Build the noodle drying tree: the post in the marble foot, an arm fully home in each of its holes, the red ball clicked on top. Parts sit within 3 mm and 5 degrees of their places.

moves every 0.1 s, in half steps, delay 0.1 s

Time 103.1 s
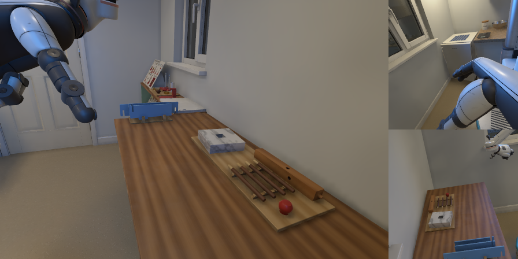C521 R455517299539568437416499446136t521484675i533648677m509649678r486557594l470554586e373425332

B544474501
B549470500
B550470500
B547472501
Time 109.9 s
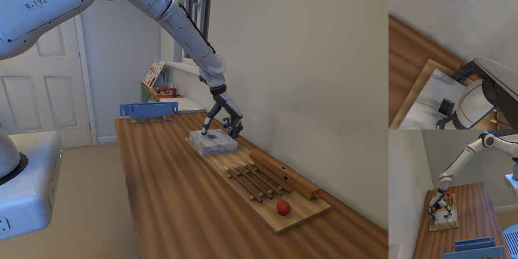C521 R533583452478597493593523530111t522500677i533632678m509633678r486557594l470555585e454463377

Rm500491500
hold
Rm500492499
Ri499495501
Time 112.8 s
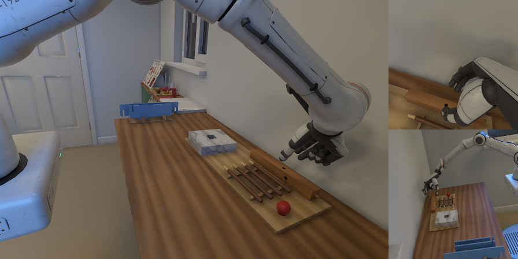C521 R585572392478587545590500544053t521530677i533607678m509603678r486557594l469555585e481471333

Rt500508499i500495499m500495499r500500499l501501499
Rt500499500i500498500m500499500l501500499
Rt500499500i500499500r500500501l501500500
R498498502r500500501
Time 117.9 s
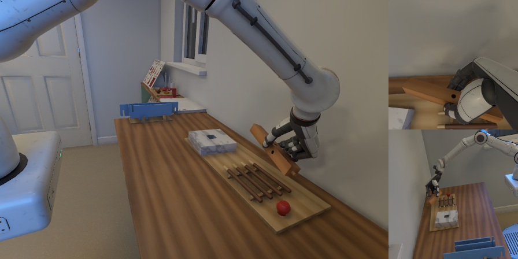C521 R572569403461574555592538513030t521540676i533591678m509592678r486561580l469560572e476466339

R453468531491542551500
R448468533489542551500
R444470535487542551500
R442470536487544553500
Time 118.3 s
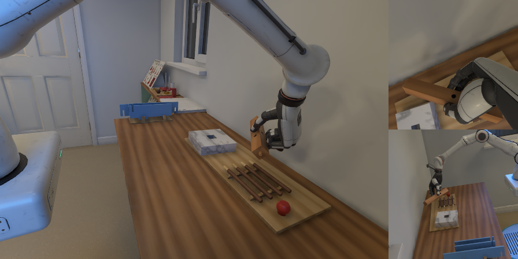C521 R560561412456560567565572477030t521540676i533591678m509592678r486561580l469560572e471461345

R442470536487542553500
R440470534487542553500
R438470536487542553500
R440470534485540551500
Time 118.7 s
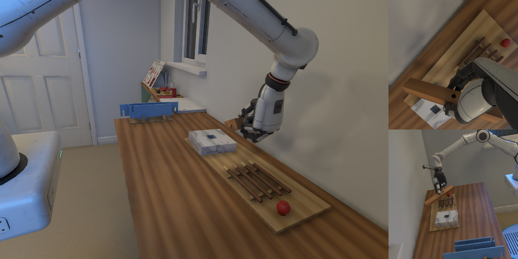C521 R549555419459552575527585455030t521540676i533592678m509592678r486561580l469560572e470460349

R440470536485540553500
R440468536484540555500
R442468534484538555500
R444468535482538554500
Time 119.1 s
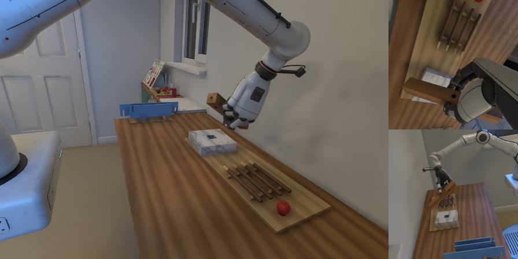C521 R537549427466548581477579443030t521540676i533592678m509592678r486561580l469560572e469462353

R446472535482538554500
R450472533482536554500
R453472531482534556500
R453474531482532556500
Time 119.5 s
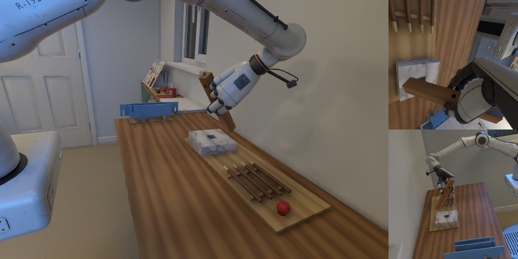C521 R525542435473549583428547448030t522540676i533592678m509592678r486561580l469560572e472468357

R455478530482530558500
R461480526484528555500
R472488521487520545500
R478498514493514533500
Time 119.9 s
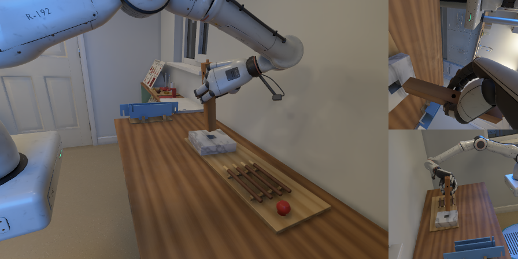C521 R517539441471551581408508462030t522540676i533592678m509592678r486561580l469560572e475475359

R487514507498508518500
R494522499501502506500
R498514498
hold
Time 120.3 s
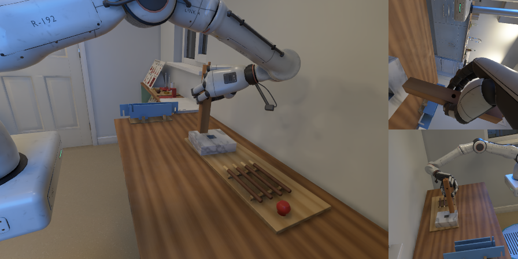C521 R515542442469550581406499465030t522540676i533592678m509592678r486561580l469560572e476478360

R498498498
hold
B502500500
B512499500
B525499500
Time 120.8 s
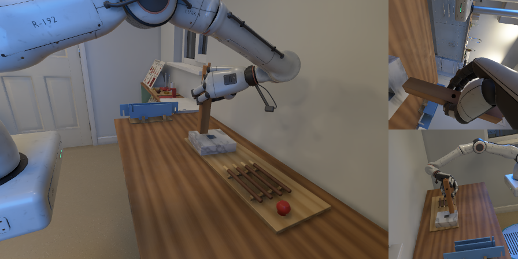C521 R516542442470549581406500465030t522540676i533592678m509592678r486561580l469560572e478478361

B531498500
B526499499
hold
R492492495500500500500
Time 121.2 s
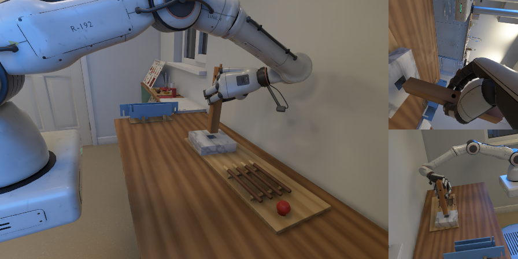C521 R527543447469550581406499465030t522540676i533591678m509592678r486561580l469560572e487478365

hold
hold
hold
hold
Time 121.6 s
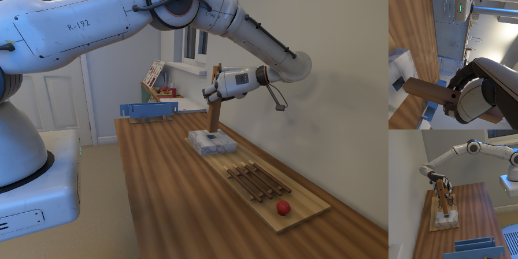C521 R526543446469550581406499465030t522540676i533592678m509592678r486561580l469560572e486478365

hold
R498500498
R498512500500500498500
R498524500500500496500
R496526500500500496500
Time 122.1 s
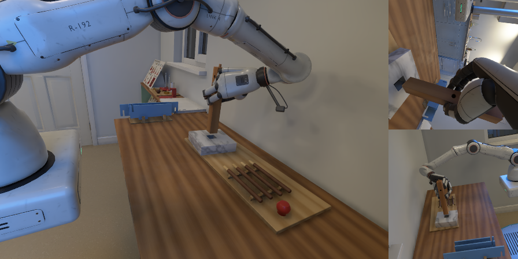C521 R526544447470550581406500465030t522540676i533592678m509592678r486561580l469560572e487478365

R498520498
R498516498
R498516496
hold
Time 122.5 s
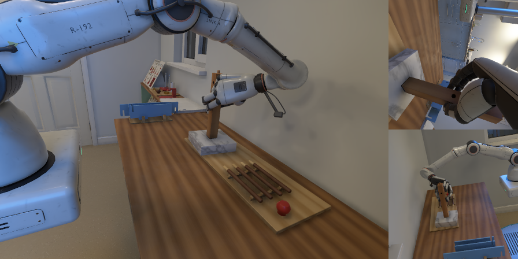C521 R526550447470550581406501465030t522540676i533592678m509592678r486561580l469560572e487480366

R498502498
hold
hold
R498508498
R498518498
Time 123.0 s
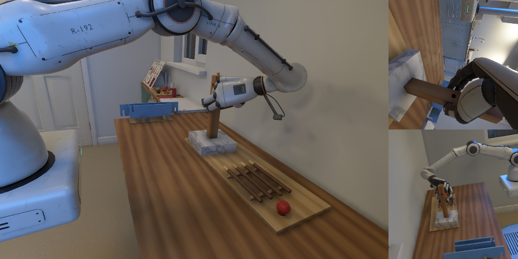C521 R526551447470550581406501465030t522540676i533592678m509592678r486561580l469560572e487480366

R500522498
R500518498
R498514498500500498500
R498508498
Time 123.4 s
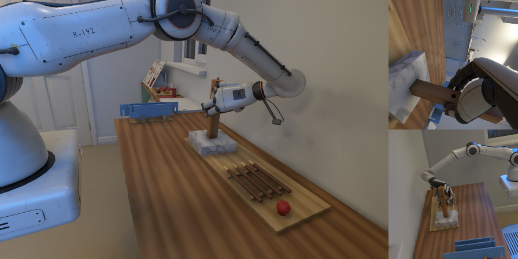C521 R526556447470550581406501465030t522540676i533592678m509592678r486561580l469560572e488483366

R498502498
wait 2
R498500496t502519495i499490497m499491497
Rt501506499i500497499m500497499
R500498496t500499500i500501500m500501500
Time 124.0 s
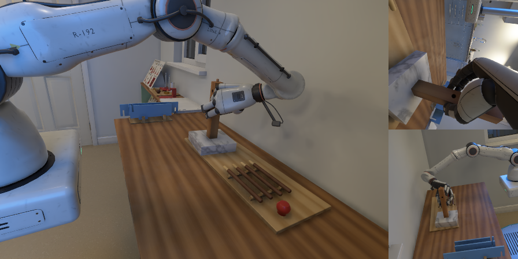C521 R526557447471550581406502465031t522540676i533592678m509592678r486561580l469560572e488483366

R501496492t500499500i500501500
R507484473t500499500i500502500m500502500
R515470455t500499500i500502500m500502500
R517464448t500495500i500506500m500506500r500499502l500499502
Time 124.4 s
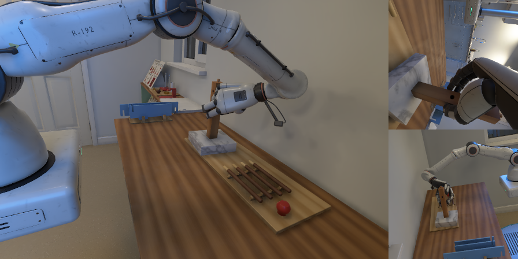C521 R528554442471550581406502465036t521537677i534594678m509594678r486561580l469560572e488480363

R515470451i500506500m500506500r500498506
R507482471r500498505l501497507
Rr500498509l502496506
Rl501498507
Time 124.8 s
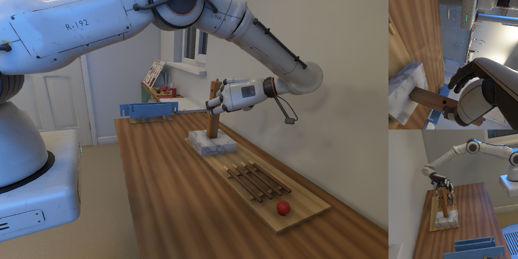C521 R530550435471550581406502465046t521533677i534600678m509600678r486559585l469557577e489478360

Rr500499506l501500505
Rl500501504
Rr500500502l501500502
hold
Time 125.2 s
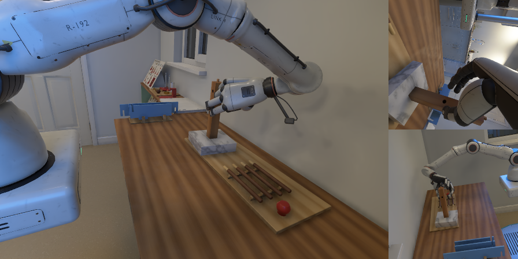C521 R530550435471551581406502465046t521533677i534600678m509600678r486557593l469556584e489478360

Rl500500501
hold
hold
hold
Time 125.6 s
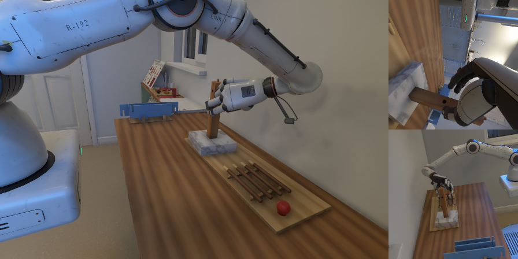C521 R530550435471551581406502465046t521533677i534600678m509600678r486557593l469556585e489478360

R503498492505492488500t500504500i500496500m500496500
R508498483509480473500t500510500i500490500m500491500
R513496475510470459500t500512500i500488500m500488500
R517494472513460451500t500511500i500489500m500489500
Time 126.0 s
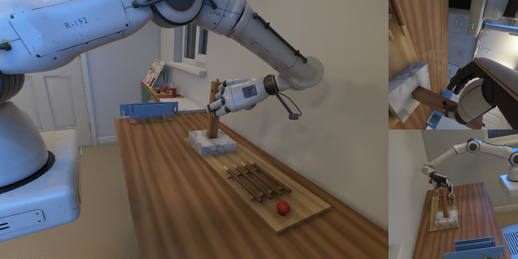C521 R532551432469551580414521454029t521541677i534591678m509592678r486557593l469556585e487475360

R523492468513454449500t501507498i499496499m500496499r500500499l501500499
R526494466511452449500t500500499i500498500m500499500r500500501l501500500
R526494466511450449500t500501500i500498500m500499500r500500501
R525492468509448451500t501511497i499493498m499493498r500500498l500500498
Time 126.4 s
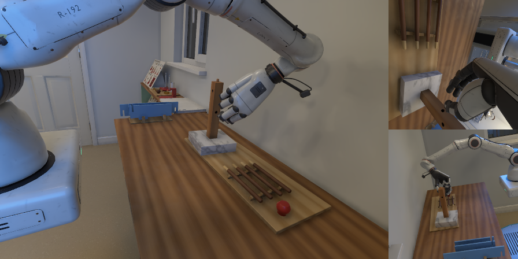C521 R536550426462555575445551434019t522547676i533586678m509587678r486557594l470556584e484469360

R529492471509446453500t500499501i500499500m500498500r499500500l500499500
R529492471509444453500t500499500i501500500
R529492471507444454500t500504499i500498499m500498499r500500498l500500498
R529490471506444456500t499499501i500502501m500501501r500500501l501500500
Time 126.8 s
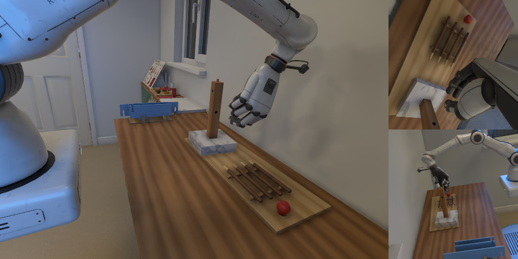C521 R542549418454564562497568427013t522549676i534583677m509584677r485557593l470555584e478460359

R531490473506442456500m500502501r500500501
R531488471506440456500
R531488471504442458500m500501500l500500501
R531488471504442460500
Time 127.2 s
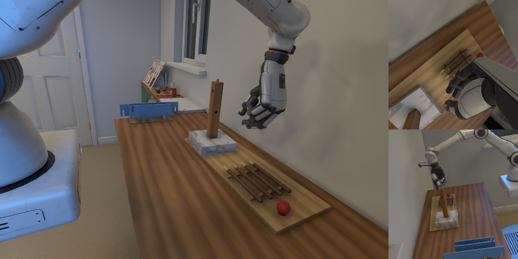C521 R551548410452578541555563445016t521548677i533585678m509585678r486557594l470555584e469449356

R529490471504440460500
R531488469504438460500
R529488471504440460500
R529490471502440460500
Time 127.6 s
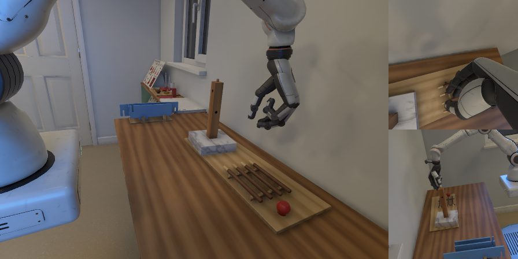C521 R557546404459588524586546477016t521548677i533585678m509585678r486557594l470555585e464444352

R525490470500442460500
R525490472498442460500
R523490474494444459500
R521492474492450461500
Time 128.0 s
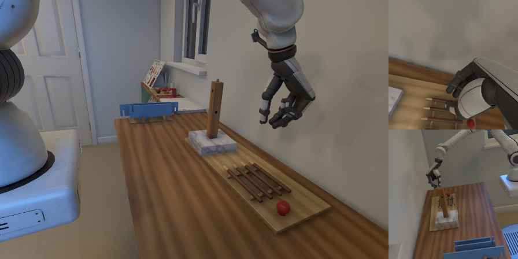C521 R564545398479597508596519520016t521548677i533585678m509585678r486557594l470555585e458438347

R516492478493462469500
R512494483494474477500
R505498490497488488500
R500498496498496496500
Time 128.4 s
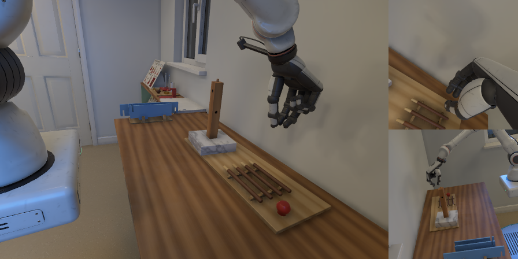C521 R569544393499600499589501545016t521548677i533585678m509585678r486557594l470555585e454435344

R498498498500500500500
hold
hold
R498504500e502508500
R498516500e502520500
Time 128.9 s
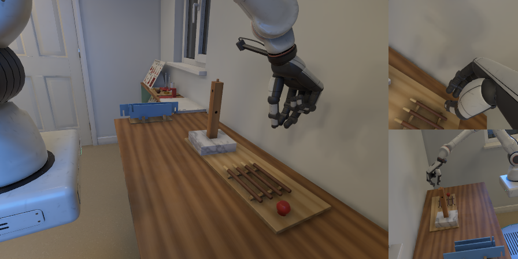C521 R569544393500600499589501545016t521548677i533585678m509585678r486557594l470555585e454436343

R498530498e502532500
R498540498e502540500
R498550498e504544502
R498548500e504544502
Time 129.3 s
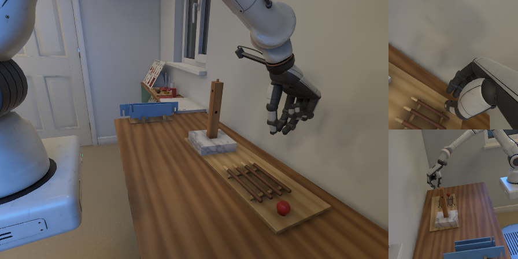C521 R569551393499600499589501545016t521548677i533585678m509585678r486557594l470555585e454441343

R498540500e502542500
R498536500e500540500
R500538498e502540500
R500536498e500540500
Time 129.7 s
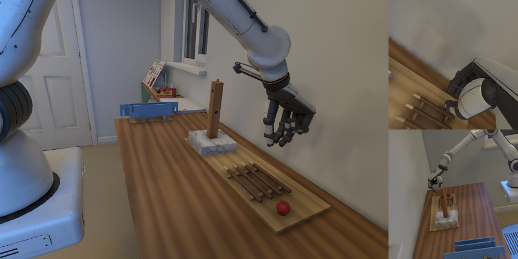C521 R569561393499600499589501545016t521548677i533585678m509585678r486557594l470555585e455451343

R498538498e500542500
R498538500e500542500
R498538500e500542500
R498540500e500542500
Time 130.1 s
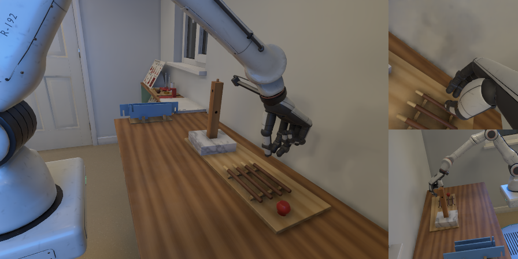C521 R569571393500600499589501545016t521548677i533585678m509585678r486557594l470555585e455462344

R498540498e502542500
R498538498e500540500
R500530498e498540500
R500516500e496530500
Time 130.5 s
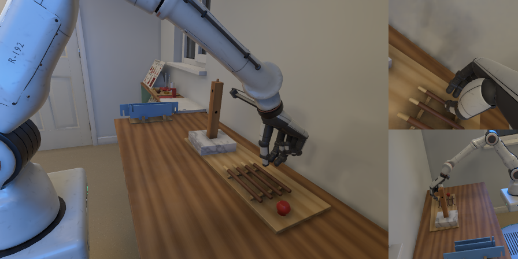C521 R569579393500600499589501545016t521548677i533585678m509585678r486557594l470555585e455469343

hold
hold
hold
hold
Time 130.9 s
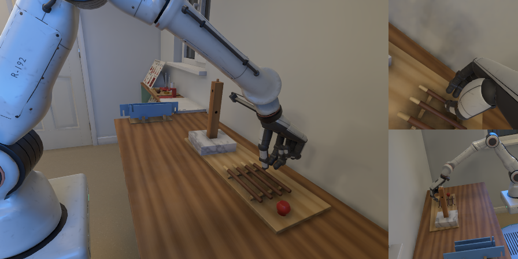C521 R569581393500600499589501545016t521548677i533585678m509585678r486557594l470555585e454473343

hold
R496522498
R496542498502500498500
R498546498
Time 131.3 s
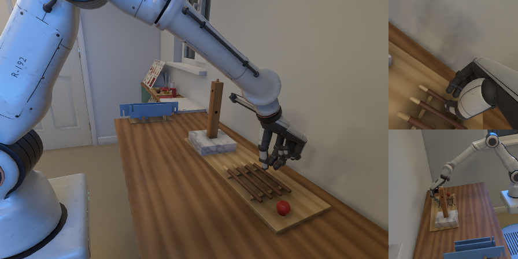C521 R569583393500600499589501545016t521548677i533585678m509585678r486557594l470555585e455473343

R498534498
R498518498
hold
hold
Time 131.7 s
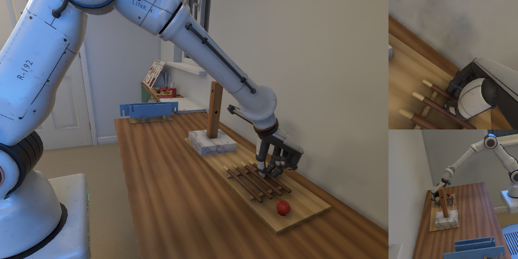C521 R569590393500600500589500545016t521548677i533585678m509585678r486557594l470555585e457474344

Rt500503500i500496500m500497500
Rt500505500i500494500m500495500
Rt500506500i500493500m500495500
Rt500501500i500493499m500495500
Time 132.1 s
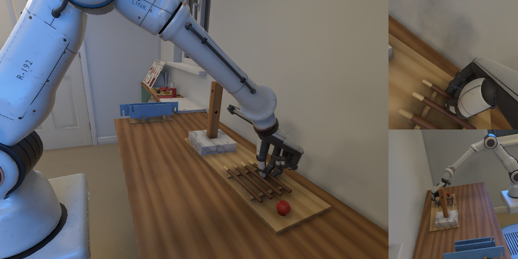C521 R569590393501600500589500545011t521550677i534582679m509582678r486557594l470555585e457474344

Rt500504499i500497499m500499499l500500499
Rt501508497i499496498m500498498r500501497l501501497
Rt501511497i499496498m500497498r500500496l501501496
Rr500500496l501501496
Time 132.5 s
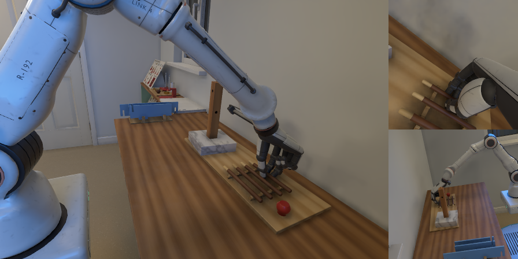C521 R569590393500600500589500545009t521550677i534580679m509581678r486557592l470556583e457474344

Rt501510497i499494498r500500496l501501496
Rm499496498r500500496l501501497
Rr500501496l501501497
R498498500r500501496l500501497
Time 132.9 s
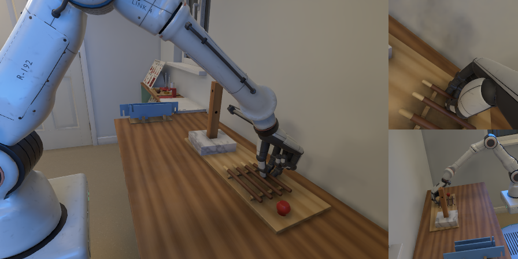C521 R569590393500600500589500545008t521551677i534580678m509581678r486557587l470557578e457474344

R498476500
R498452500r500501496l500501497
R497438506502494498500
R496444516504488500500r500501497l500501497
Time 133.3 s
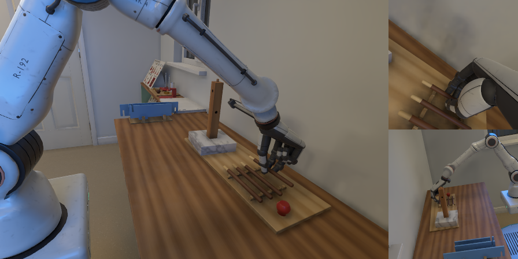C521 R569582393501600501589499546008t521551677i534580678m509581677r486559582l469559574e454472343

R495452530508476501500
R494454542512466499500r499502498
R491454549516460498500
R490450557522454498500
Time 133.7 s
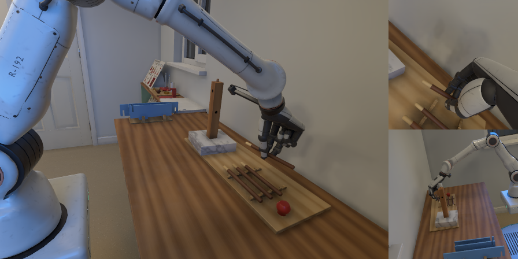C521 R568573401501600506578495562008t521551677i534580678m509581677r486560580l469559572e454472342

R488448563526448499500
R487444571530444497500
R484444577537440494500
R482448577541440490500
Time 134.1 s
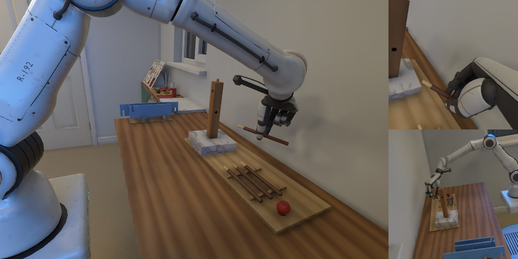C521 R564560419497596527541476588008t521551677i534580678m509581677r486560580l469559572e462477343

R480452574545442491500
R480458574547444493500
R481464572545446495500
R485472573543450494500
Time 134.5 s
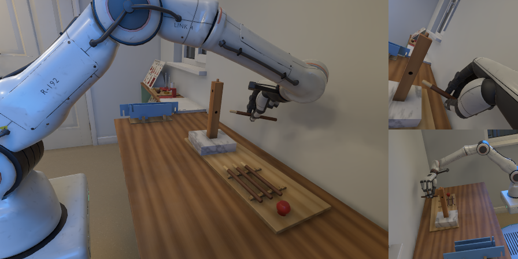C521 R560551435489586550505450587008t521551677i534580678m508581677r486560580l469559572e473486346

R487478573539458494500
R485492573533470495500
R483500565524482496500
R483508552
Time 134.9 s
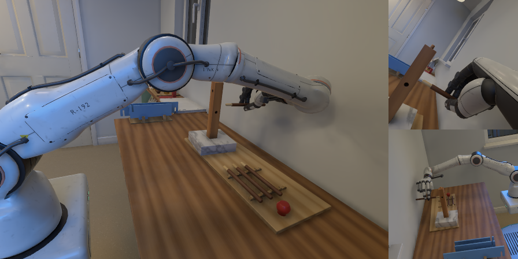C521 R556546451477573565479431570008t521551677i534580678m508581677r486560580l469559572e486506354

R486512537504498500500
R490506517
R498502504
hold
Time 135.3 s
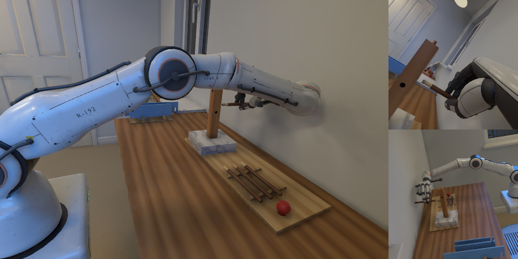C521 R554548458476571566477429567008t521551677i534580678m508581677r486560580l469559572e487511358

hold
R490496495
R483494494502500498500
R486494495
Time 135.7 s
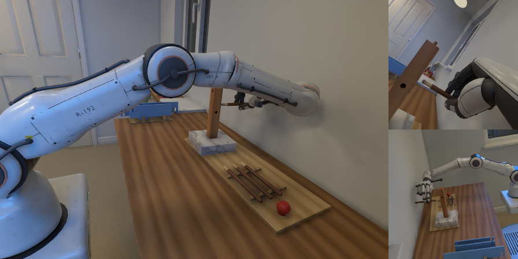C521 R553548458476570567477429567008t521551677i534580678m508581677r486560580l469559572e487510358

R494498497
hold
hold
R496496500
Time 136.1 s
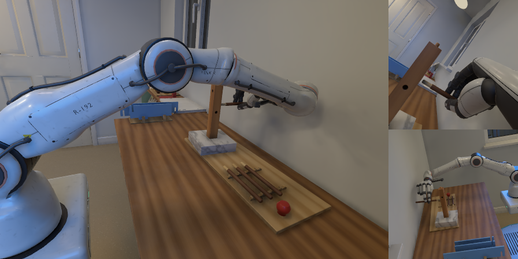C521 R552548458476570567477429566008t521551677i534580678m508581677r486560580l469559572e485507357

R494496499498498502500
R492498497
R492500497
R494498497
